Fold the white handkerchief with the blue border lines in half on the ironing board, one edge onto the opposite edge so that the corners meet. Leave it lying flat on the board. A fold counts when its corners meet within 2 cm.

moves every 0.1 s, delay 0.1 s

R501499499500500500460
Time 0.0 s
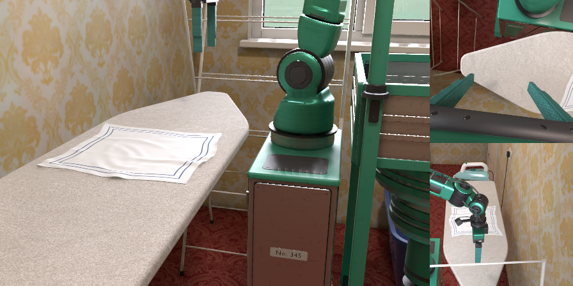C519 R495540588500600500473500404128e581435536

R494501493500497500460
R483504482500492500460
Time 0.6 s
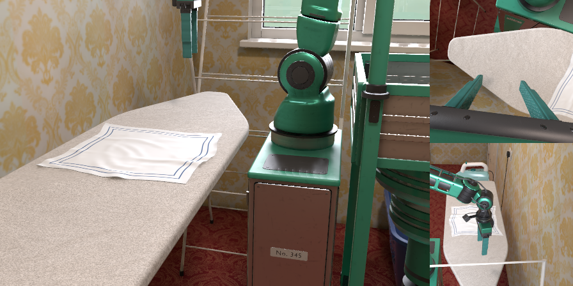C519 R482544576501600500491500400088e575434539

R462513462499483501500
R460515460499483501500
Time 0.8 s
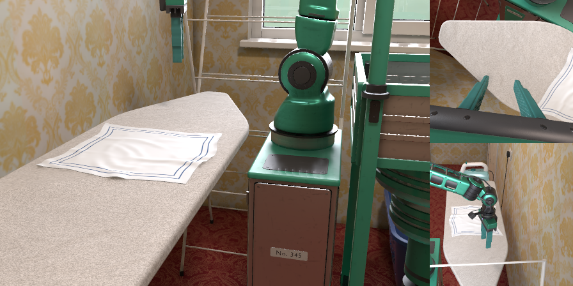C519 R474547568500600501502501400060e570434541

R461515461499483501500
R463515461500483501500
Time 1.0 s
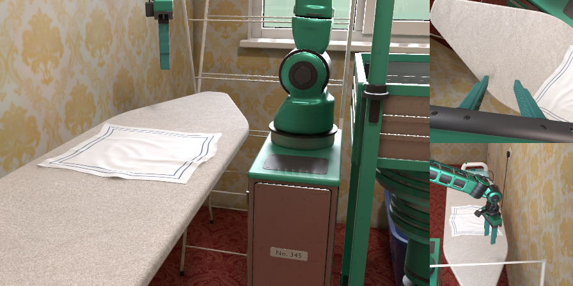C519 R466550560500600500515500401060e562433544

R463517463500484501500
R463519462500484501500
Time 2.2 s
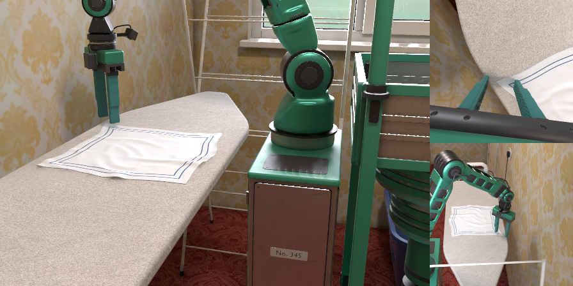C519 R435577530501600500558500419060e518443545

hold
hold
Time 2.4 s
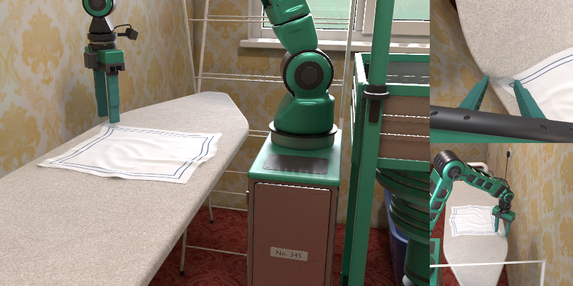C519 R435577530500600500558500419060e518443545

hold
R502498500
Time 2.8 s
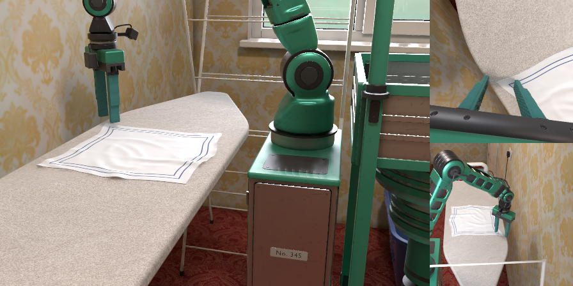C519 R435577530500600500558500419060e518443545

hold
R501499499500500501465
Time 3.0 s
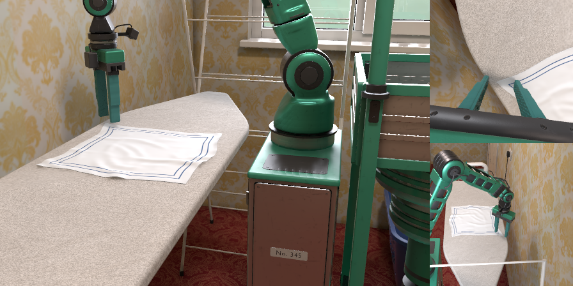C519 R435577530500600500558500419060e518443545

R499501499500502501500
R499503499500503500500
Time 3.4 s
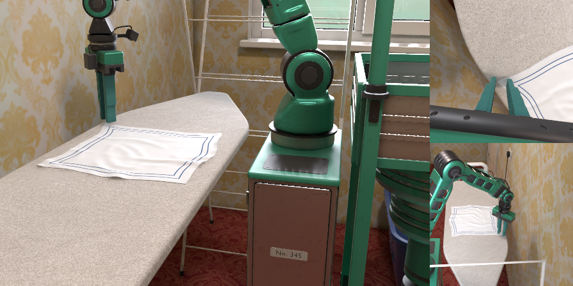C519 R434578530500600500556500417025e518443545

R500505499
R501505500
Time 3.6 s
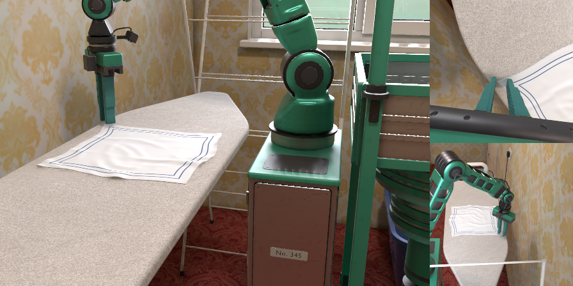C519 R434579530500600500555500416025e517443545

R501505500
R501505500
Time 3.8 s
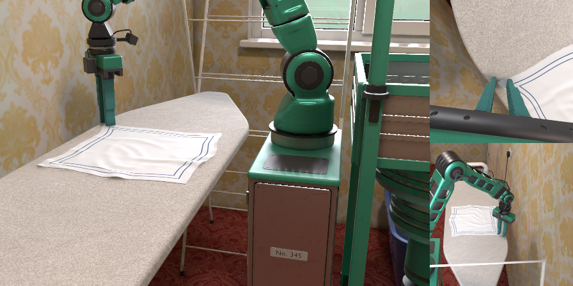C519 R434580530500600500555500416025e516444545

R501499500
hold
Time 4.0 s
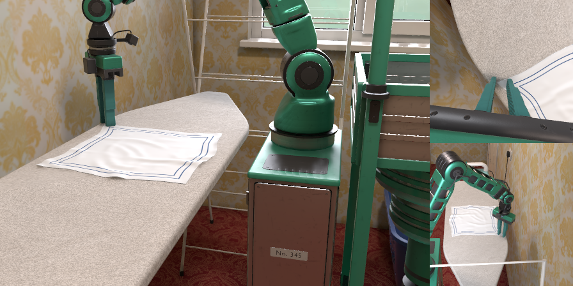C519 R434580530500600500555500416025e516444545

hold
hold
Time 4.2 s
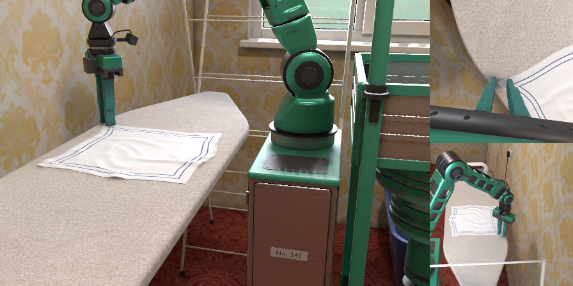C519 R434580530500600500555500416025e516444545

hold
hold
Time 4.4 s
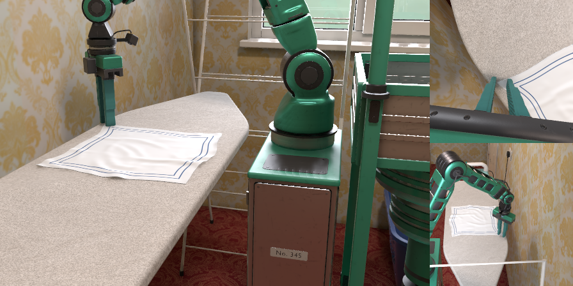C519 R434580530500600500555500416025e516444545

R501501499
R501501499500500500488
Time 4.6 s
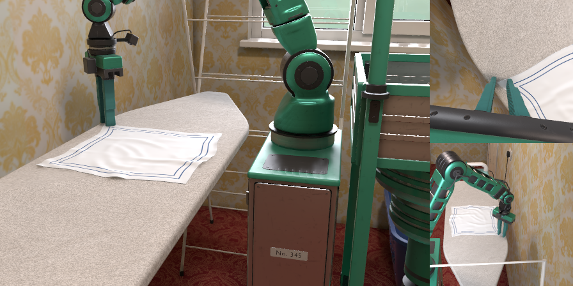C519 R434580530500600500555500416025e516444545

hold
hold
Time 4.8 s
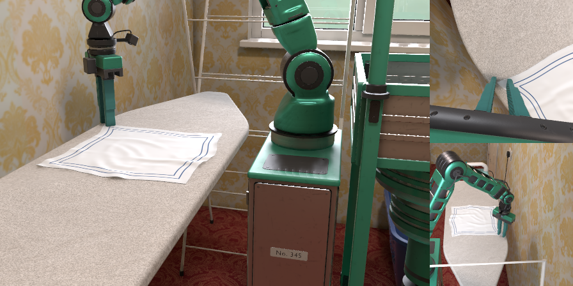C519 R434580530500600500555500416025e516444545

hold
hold
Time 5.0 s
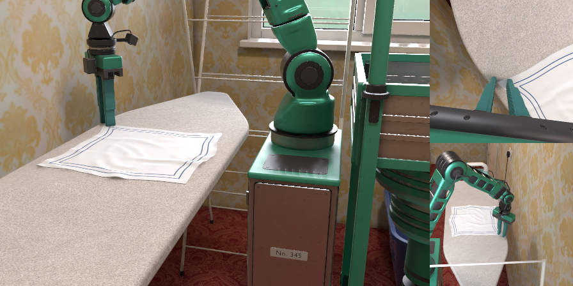C519 R434580530500600500555500416017e516444545

R501501501500500500497
hold
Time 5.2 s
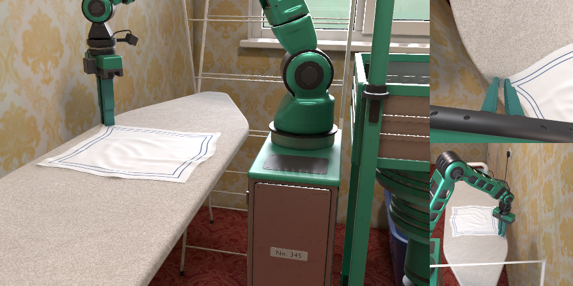C519 R434580530500600500555500416011e516444545

hold
R500501501501501501495
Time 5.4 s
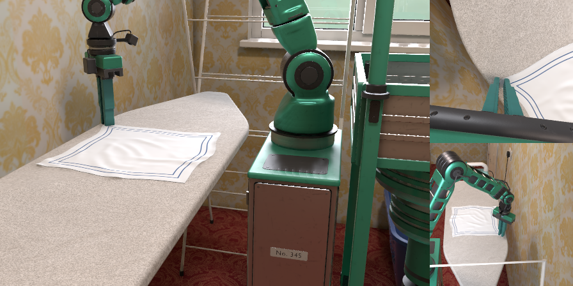C519 R434580530501600499555499416011e515444545

R500501501501501501495
R501501501500500500495
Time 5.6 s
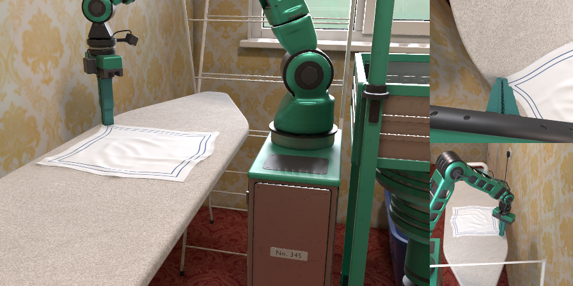C519 R434580530500600500554500416002e516444545

R501501500500500500500
hold
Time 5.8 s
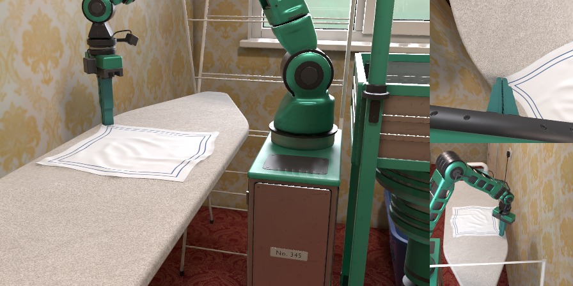C519 R434580530500600499555499416001e516444545

hold
R507489499500493500500
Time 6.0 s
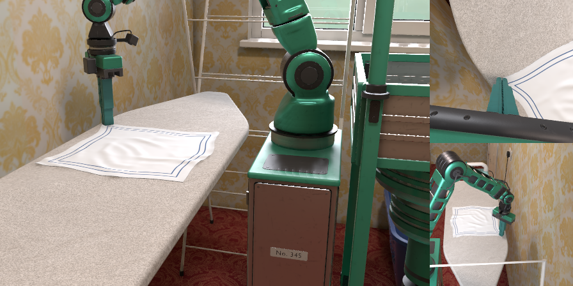C519 R434580530500600500554500416001e516444545

R514477497500486500500
R521470495500482500500
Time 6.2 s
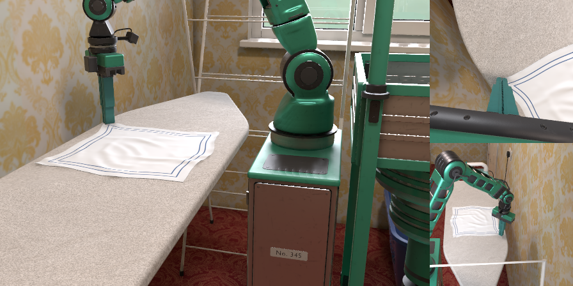C519 R435577530500600500559500420001e517443545

R525472493500481499500
R528474492500480498500
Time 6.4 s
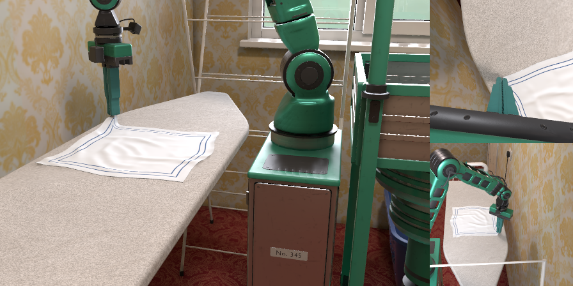C519 R440572528500600500569500428001e523441545

R530478492500480498500
R532483492500481499500
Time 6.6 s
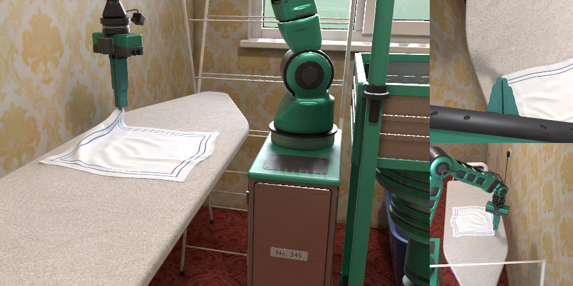C519 R445567527502600500579499439001e530439544

R533485491500481499500
R534489491500481499500
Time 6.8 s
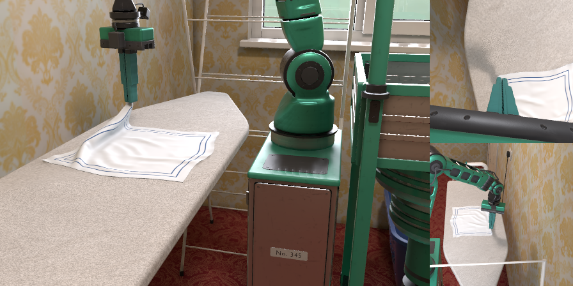C519 R452564525502600500587499450001e537437543

R535491490500481498500
R536494490500481499500
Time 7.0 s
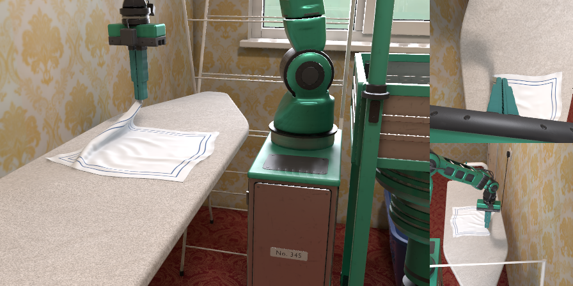C519 R458562523502600500593498462001e543435542

R536497490500481499500
R536500491500482499500
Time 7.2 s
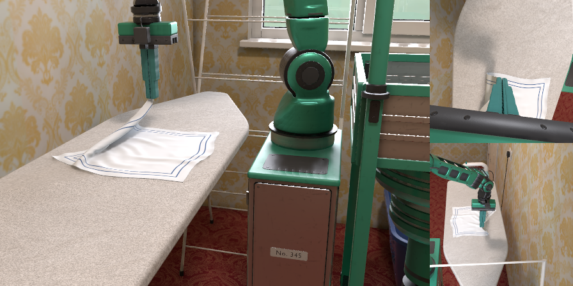C519 R466561521503600501597498476001e549434542

R534502491500482498500
R522501494499488498500
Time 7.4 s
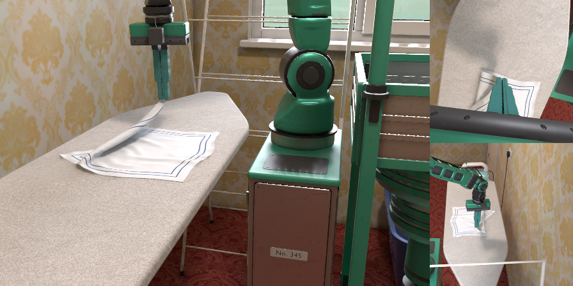C519 R473561519503600501599497488001e555434542

R510500497
R502499500500500500500
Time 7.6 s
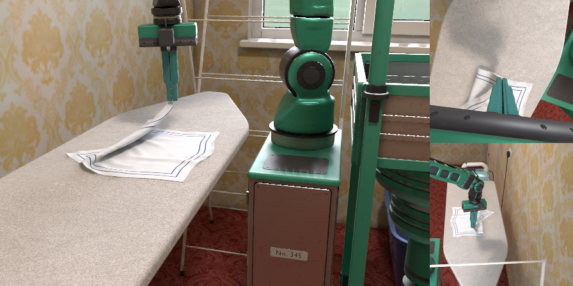C519 R476562518504600501600496496001e559434541

R501499499
hold
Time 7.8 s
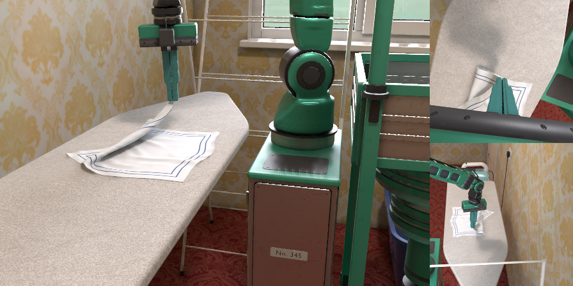C519 R477562518504600501600496495001e559434541

hold
hold
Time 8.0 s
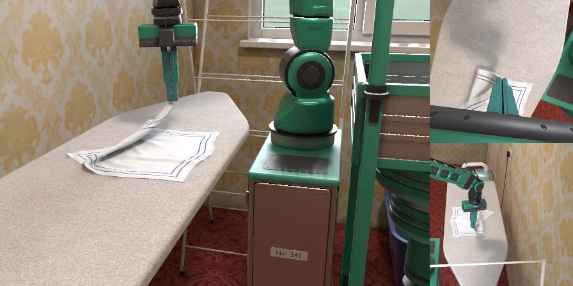C519 R476562518504600501600496495001e559434541

hold
hold
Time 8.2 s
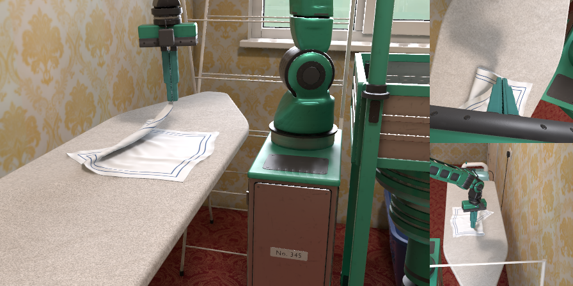C519 R476562518504600501600496495001e559434541

R503499499500499500500
R513503497500493500500
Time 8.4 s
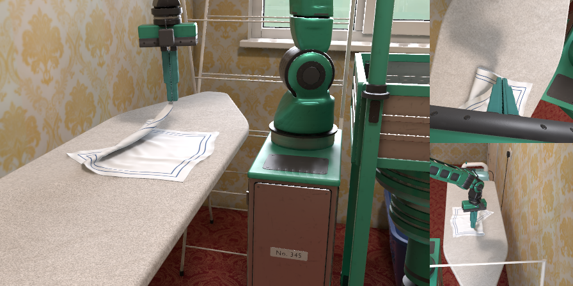C519 R476562518504600501600496495001e559434541

R523507494500486500500
R529511491500483500500
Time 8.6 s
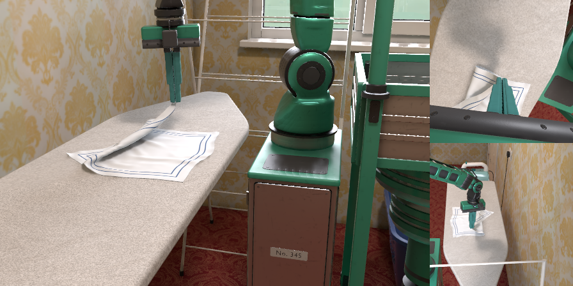C519 R480563518504600502600496502001e560434541

R529512491500483500500
R528515491499482500500
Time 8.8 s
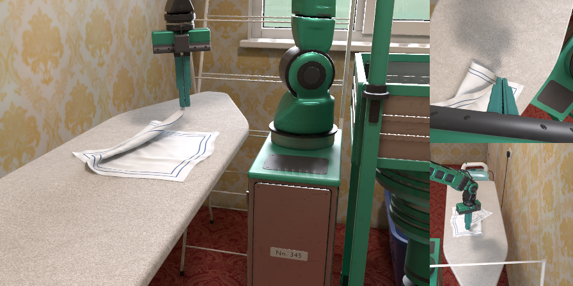C519 R485565516504600502599496514001e563433541

R525516492499483500500
R523519492499483500500
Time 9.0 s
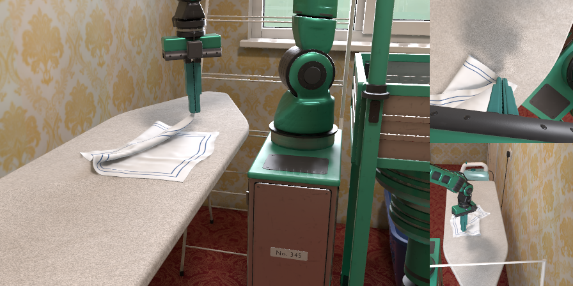C519 R490569514504600502596496527001e566433541

R521520493500483500500
R517519494500486499500
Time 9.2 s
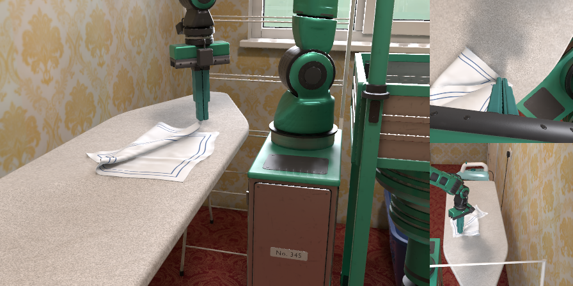C519 R495573513503600502592496538001e566434541

R512515496500489499524
R507509497
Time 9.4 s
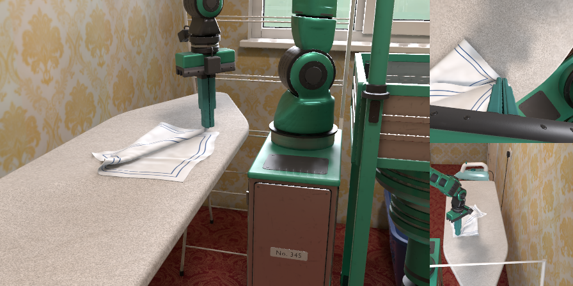C519 R498577512504600503588495547001e565433541

hold
hold
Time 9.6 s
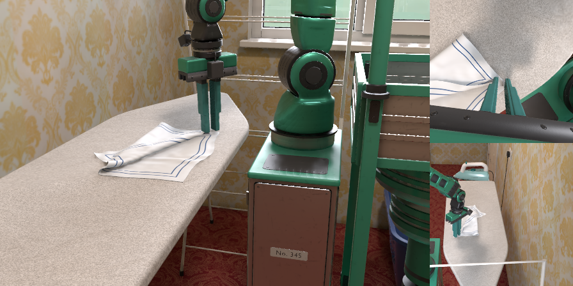C519 R499579511504600503587495550025e563433540

hold
hold
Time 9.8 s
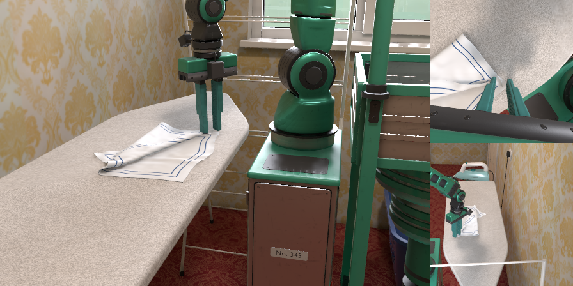C519 R499579511504600503587495550025e563433540

R505487502500500500535
R506476503500501500500
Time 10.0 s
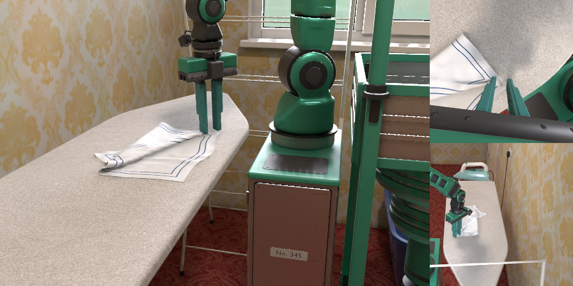C519 R499578511504600503587495550039e563433540

R494469495500506501500
R477471483500512501500
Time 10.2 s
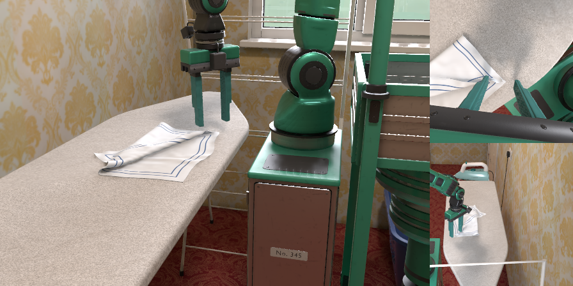C519 R500573512504600503587495548060e569434541

R465477476500516501500
R460483472500518501500
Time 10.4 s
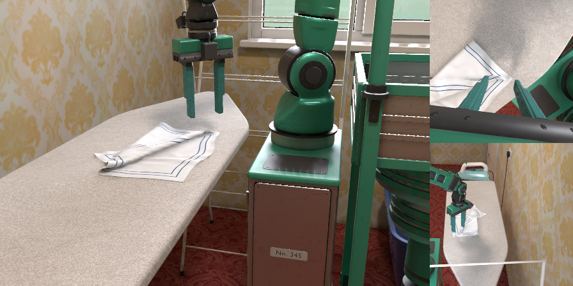C519 R494567508503600502592496540060e570434541

R458490471500518501500
R458493471500518501500
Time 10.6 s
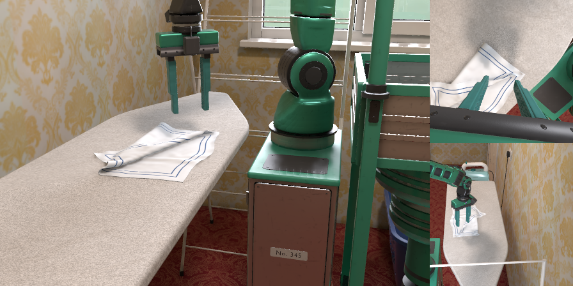C519 R485564502503600502596497527060e563433540

R456497471500518501500
R456499471499518502500
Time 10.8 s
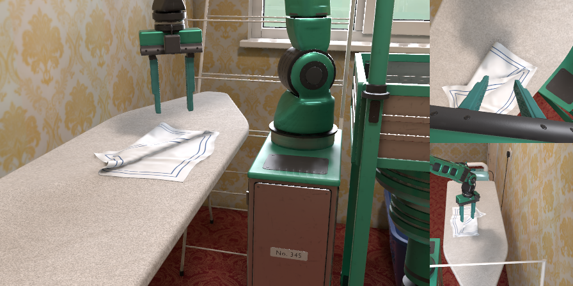C519 R476563497503600502599497515060e553434539

R457502471499518502500
R458504471499518502500
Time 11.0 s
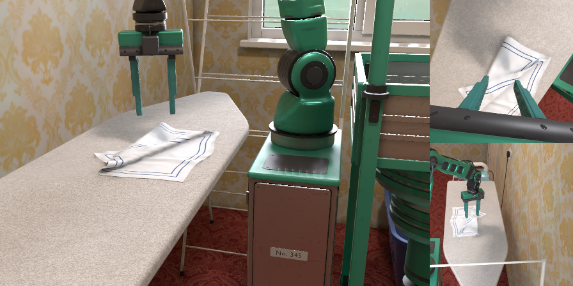C519 R467563491502600501600498502060e543436537

R458508471500518502500
R459511472500517502500
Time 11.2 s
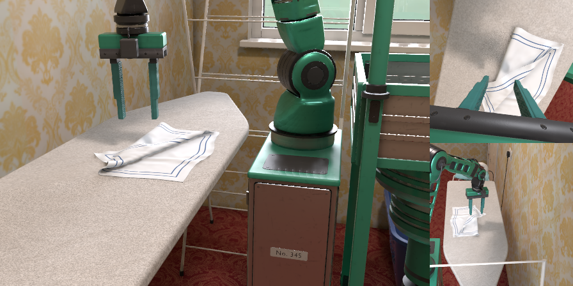C519 R458564485502600501599498489060e534438535

R463516475500515502500
R468520479499513502500
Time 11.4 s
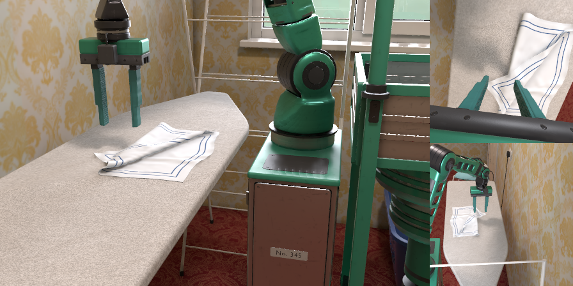C519 R450567480501600501597499477060e524441532

R478521485499508501500
R488520491500503501500
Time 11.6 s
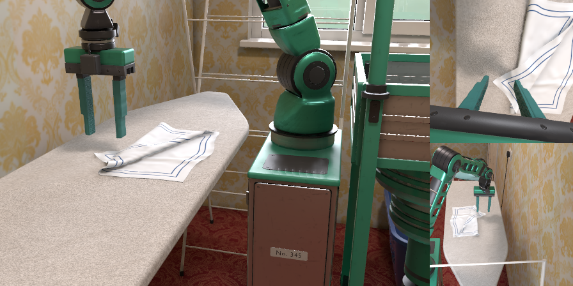C519 R443571476500600500595500469060e516445529

R496513496
hold
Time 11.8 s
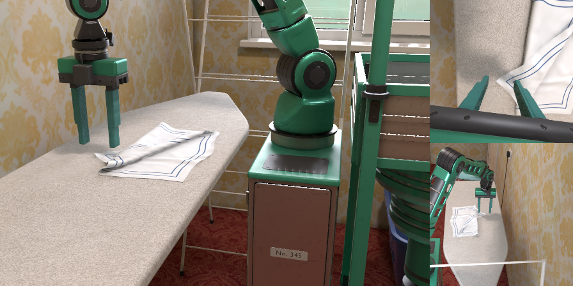C519 R441576474500600501595500468060e511448527

hold
hold
